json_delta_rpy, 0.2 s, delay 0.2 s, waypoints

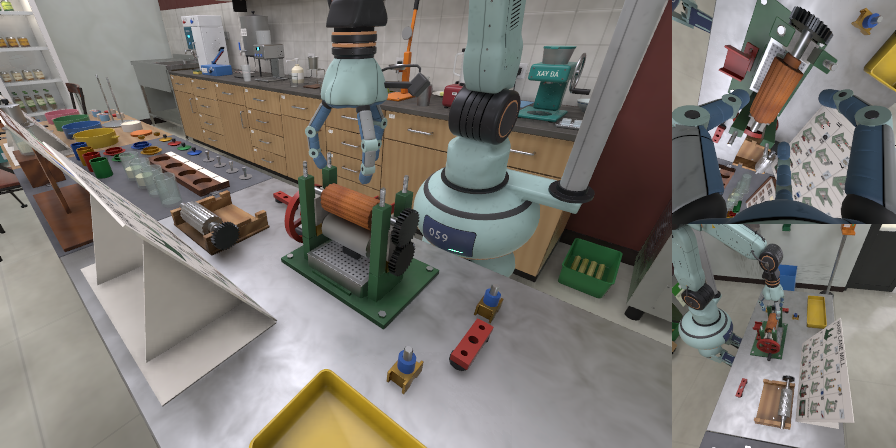R 385 -36 244, -1 0 -100, 100 0 -1, 87, tips 0 -52 146, 45 26 146, -45 26 146. Base. Camera 751 278 424, -61 -59 -52, -69 72 -1

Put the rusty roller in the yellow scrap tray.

{"arm": {"position": {"x": -0.2, "y": -4.2, "z": -40.8}, "rotation": {"roll": 0.0, "pitch": 0.2, "yaw": -0.4}, "grip": 0.62, "thumb": {"thumb_x": 0.0, "thumb_y": -0.2, "thumb_z": 0.0}, "index": {"index_x": 0.3, "index_y": 0.2, "index_z": 0.0}, "middle": {"middle_x": -0.3, "middle_y": 0.1, "middle_z": 0.0}}, "base": {"forward": 0.2, "left": 0.5, "turn_left": 0.0}}
